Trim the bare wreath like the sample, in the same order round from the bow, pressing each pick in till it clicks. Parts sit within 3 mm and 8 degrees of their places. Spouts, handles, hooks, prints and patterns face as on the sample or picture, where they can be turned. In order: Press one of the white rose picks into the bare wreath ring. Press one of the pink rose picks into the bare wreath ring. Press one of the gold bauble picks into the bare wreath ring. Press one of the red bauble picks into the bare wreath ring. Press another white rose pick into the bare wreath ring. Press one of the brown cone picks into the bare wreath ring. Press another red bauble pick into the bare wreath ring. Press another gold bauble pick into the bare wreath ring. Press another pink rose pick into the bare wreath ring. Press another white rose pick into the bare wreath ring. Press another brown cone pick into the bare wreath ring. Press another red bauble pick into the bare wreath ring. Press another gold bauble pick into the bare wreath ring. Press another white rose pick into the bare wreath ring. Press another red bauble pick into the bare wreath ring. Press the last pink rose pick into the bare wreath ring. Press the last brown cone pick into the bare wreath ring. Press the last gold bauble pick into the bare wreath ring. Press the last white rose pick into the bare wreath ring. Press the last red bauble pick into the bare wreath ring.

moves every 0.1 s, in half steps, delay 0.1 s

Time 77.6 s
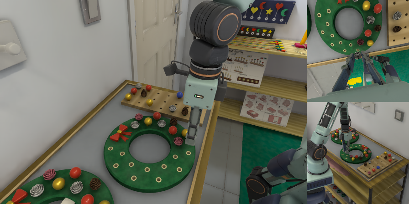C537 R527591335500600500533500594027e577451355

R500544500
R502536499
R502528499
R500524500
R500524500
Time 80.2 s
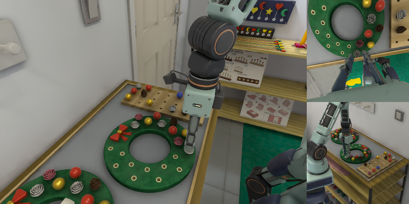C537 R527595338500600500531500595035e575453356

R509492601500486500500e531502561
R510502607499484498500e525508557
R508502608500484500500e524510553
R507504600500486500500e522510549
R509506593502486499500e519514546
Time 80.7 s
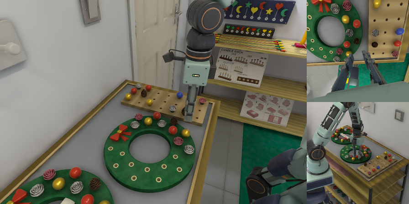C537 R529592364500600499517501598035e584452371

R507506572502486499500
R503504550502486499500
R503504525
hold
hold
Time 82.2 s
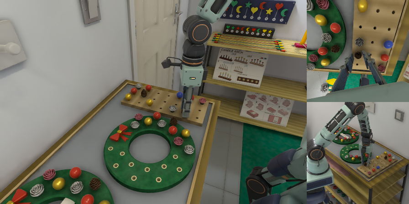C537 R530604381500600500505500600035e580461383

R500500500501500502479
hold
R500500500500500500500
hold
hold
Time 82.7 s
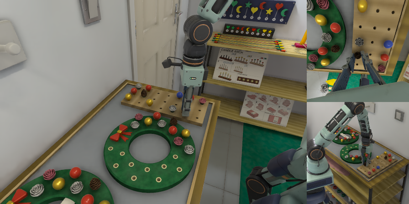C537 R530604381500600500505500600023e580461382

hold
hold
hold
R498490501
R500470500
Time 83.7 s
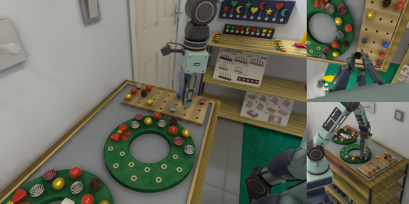C537 R529590374500600500492500600023e587454378

R472496400500474500500
R472500402500474500500e466506476
R473500403498474501500
R472500406498472501500
R475502409498474501500
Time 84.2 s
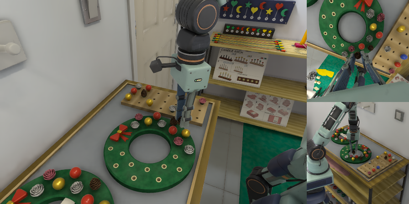C537 R521588348500600500468500595023e579454370

R478500423500474500500
R483500442500474500500
R489500466498480501500
R497500486498490501500
hold
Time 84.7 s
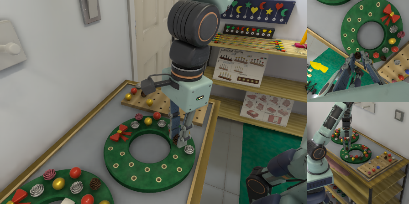C537 R517589332500600500448500586023e571457364

hold
hold
R500522500
R498542501
R498550501
R500544500
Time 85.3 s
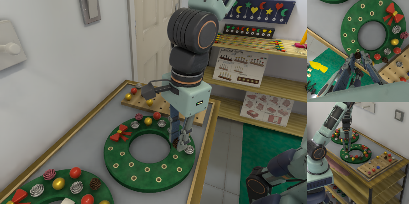C537 R517593332500600500448500585023e569460364

R500536500
R501528502
R500522500
R500524500
R500524500
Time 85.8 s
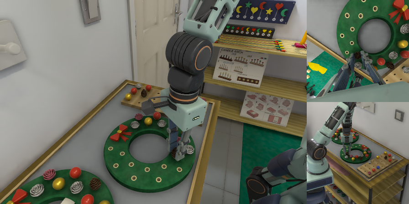C537 R517602332500600500448500585023e563464363

R500530500
R500532500
hold
hold
R500514500e497506503
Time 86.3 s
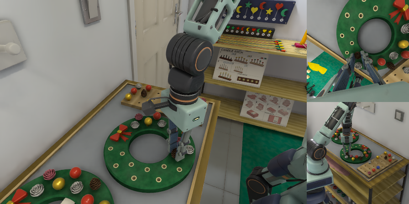C537 R517603332500600500448500585023e562465364

R500496500
R500492500
hold
hold
R500492500500500500512
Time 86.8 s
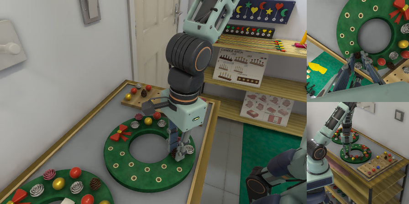C537 R517602332500600500448500585023e563465364

hold
hold
hold
hold
R502486499
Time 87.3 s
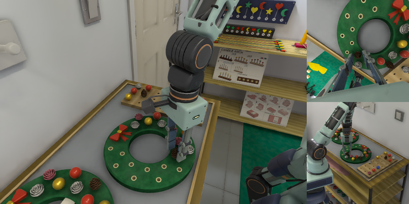C537 R517601332500600500448500585035e564464364

R501466502500502500500
R508456523500510500500
R517456551500522500500
R525470574500528500500
R528488588500528500500
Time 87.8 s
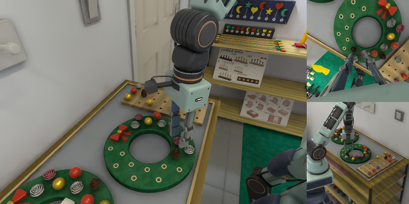C537 R519592339500600500458500591035e571458366

R529500591499528498500
R529500591500528500500
R532500593502528499500
R532500593502528499500e535496532
R530502593500528500500
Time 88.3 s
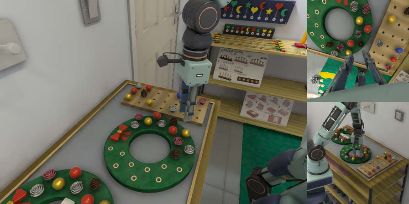C537 R527591364500600500483500599035e582454373

R530502593500528500500
R530502593502528499500
R529502591502528499500
R529504590500528500500
R529504585500528500500
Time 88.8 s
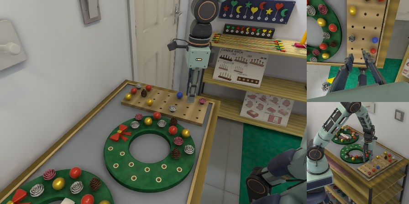C537 R535592389500600500510500600035e591454382

R524504570502528499500
R517504551502528499500
R508502527502518499500
R503502509
hold
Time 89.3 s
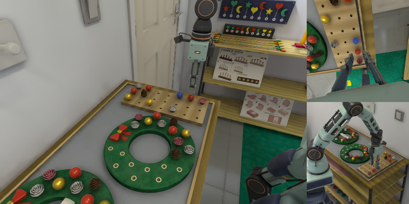C537 R540593404500600500531500595035e595456386

R499500498500500500500
hold
R500500500
R500516500
R499536498
R499546496
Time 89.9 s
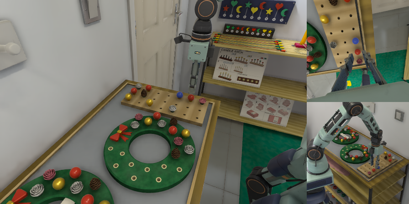C537 R540594403500600500531500595035e594457387

R499544498
R500532500
R501520502
R500508500
hold
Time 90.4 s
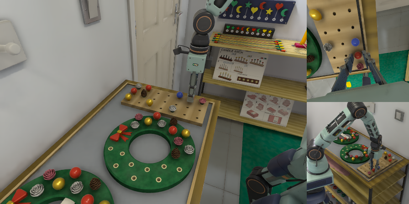C537 R540604403500600500531500595035e589462390

hold
R500500500500500500480
hold
hold
hold
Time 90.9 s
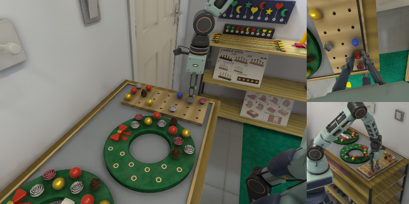C537 R540604403500600500531500595026e588462390

hold
hold
R500498500
R500484500
R500464500
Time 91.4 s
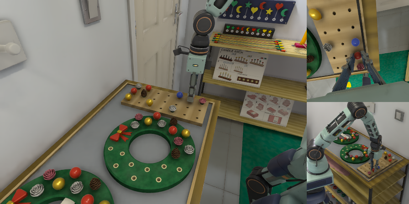C537 R540604403500600500531500595025e589462390

R498442490500504500500e530470478
R493430475500510500500e531462467
R485444448500512500500
R479468420499512498500
R474490405499510498500
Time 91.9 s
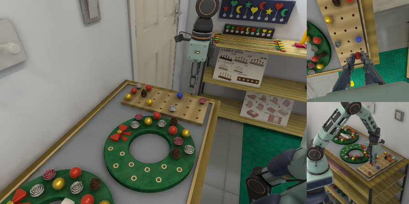C537 R538590397499600501536500593025e594453382

R472498402498510501500
R474500401498512501500
R474500399498512501500
R472502402498512501500
R472500402498512501500
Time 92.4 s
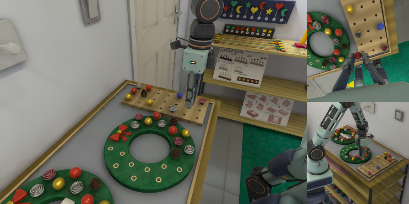C537 R531588371500600500546500589025e587450370

R474500401500510500500
R474500401500510500500
R472500402498512501500
R472500402498512501500e470510466
R476500406498510501500e472510465
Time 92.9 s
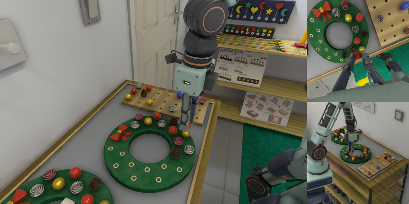C537 R524589344500600501556499583025e578450357

R476500413498512501500e473510461
R480500428498512501500e478508468
R485500448500510500500
R492500473498506501500
R498500490
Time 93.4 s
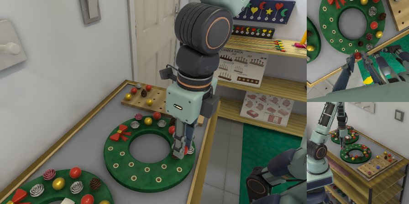C537 R519589322500600501564499577025e571453347

hold
hold
R500522500
R501542502
R499550503
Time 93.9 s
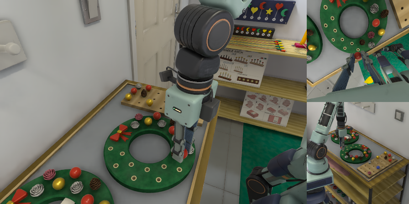C537 R519590321500600500565500576025e570454347

R501546502
R500536500
R500528500
R500522500
R500522500
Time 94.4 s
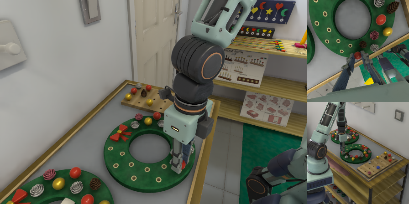C537 R518601321500600500565500576025e563459346

R500522500
R500530500
R500532500500502500500
hold
hold
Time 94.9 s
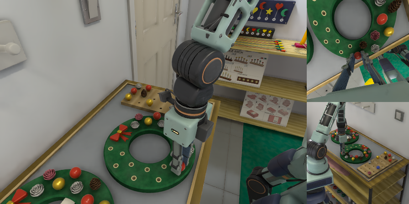C537 R519603321500600500565500576025e562460345

R500512500
R500496500
R500494500
hold
hold
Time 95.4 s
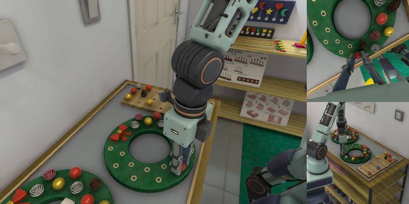C537 R518603321500600500565500576025e563460345

R500492500500500500510
hold
R500496500
hold
R500496500
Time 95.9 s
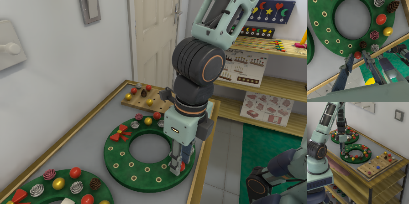C537 R518602321500600500565500576035e563459345

R500476500
R499460509500498500500
R491454533500492500500
R483460559500488500500e526488548
R477476583499488498500
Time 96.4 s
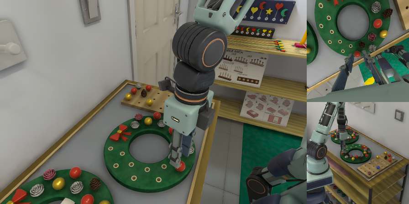C537 R518594324500600500563500577035e568456348

R473492595499488498500
R472502598500486500500
R474502597500486500500
R474500597500488500500
R472502598503488501500
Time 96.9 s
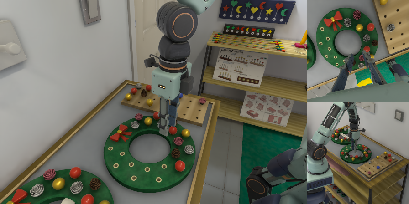C537 R511591349500600499553500585035e570458363

R473502595503488501500
R473502595500488500500
R473502595500488500500
R473504595502488499500
R474504591503486501500e500534547
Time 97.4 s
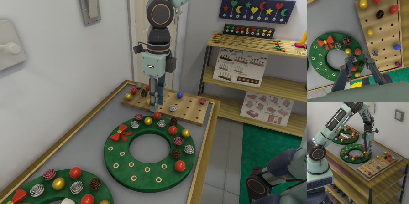C537 R503592375500600499543501590035e570465376

R477504583501486502500
R484504566501488502500
R488504543502490499500
R494502517502494499500
hold
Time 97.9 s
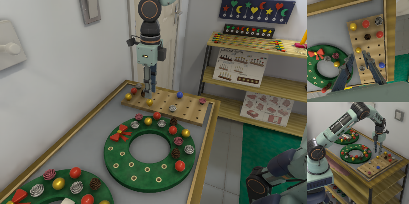C537 R497593395501600500532500595035e570473386

hold
hold
R497520499
R497538499
R498548501
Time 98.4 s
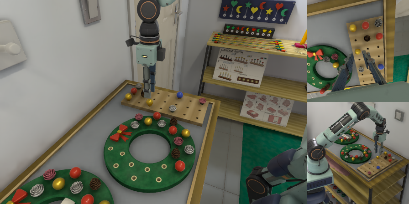C537 R497594395500600500531500595035e569474387

R500544500
R500530500
R500516500
R500506500
hold
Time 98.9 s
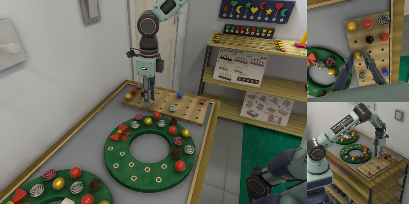C537 R497604395500600500531500595035e565479388

hold
R500500500500500500481
hold
hold
hold
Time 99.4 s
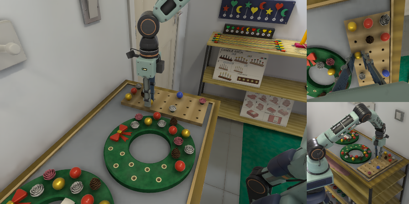C537 R497604395500600500531500595026e565479388

hold
hold
R500496500
R500480500
R501460497
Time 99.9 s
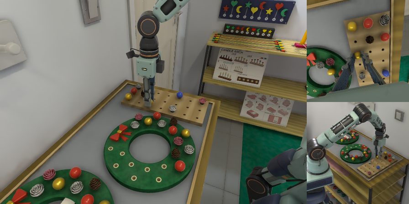C537 R497604395500600500531500595024e565479388

R502438489500496500500
R504432471500492500500
R508448442500492500500
R514474416499492498500e510466469
R515490401499490498500e503474467
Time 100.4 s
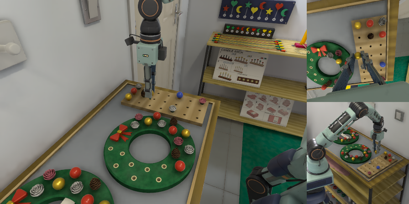C537 R498590388500600500527500596024e570469383

R515498401500490500500
R515500401500492500500
R515500401497492499500
R515502401497492499500
R515500403500492500500
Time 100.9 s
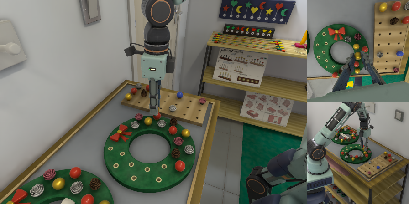C537 R502588361500600500519500598024e570463372

R515500401500490500500
R515500401498490501500
R514500405498492501500
R513500414499492498500
R511500432499492498500
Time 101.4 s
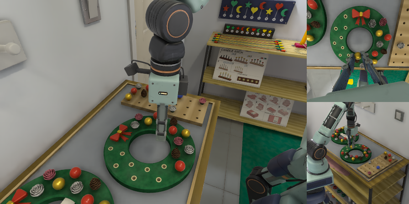C537 R507589335499600500511500599024e567459360

R505500451498492501500
R504500475498494501500
hold
hold
hold
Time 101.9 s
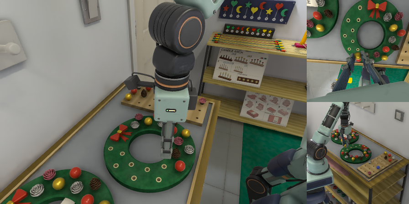C537 R508589324500600500505500600024e566459355

R498520501e488512507
R496540501
R496548501
R500544500
R500536500
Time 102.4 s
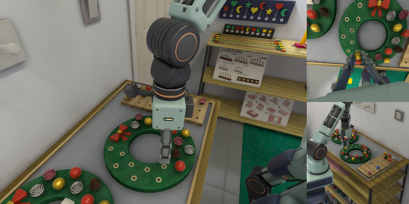C537 R508596324501600500505500600024e561463356

R502528499
R500524500
R501524502
R500522500
R501528502
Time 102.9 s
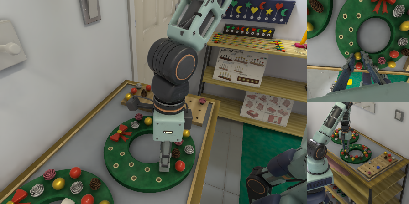C537 R508603324500600500505500600024e558467355

R501530502
hold
hold
R500512500
R500496500
R500492500
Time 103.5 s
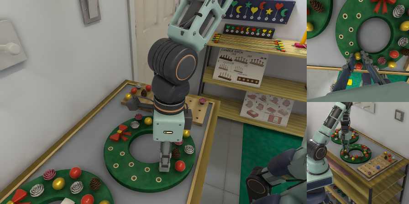C537 R508603324500600500505500600024e558467355

hold
hold
R498492501500500500510
hold
R500494500
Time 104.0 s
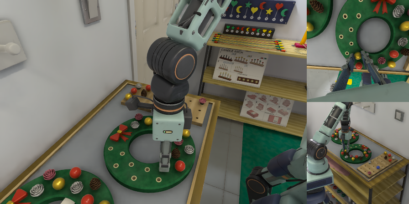C537 R508602324500600500505500600029e558466355

hold
hold
R503486501
R501466502
R505454524
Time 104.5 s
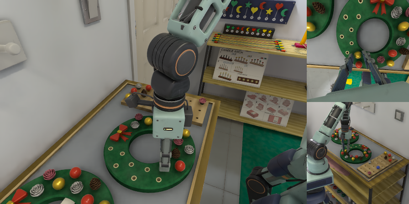C537 R508599324500600500505500600035e559465355

R510456552500498500500
R515470575500496500500e538480546
R517488587
R517500592500498500500
R517502592500496500500
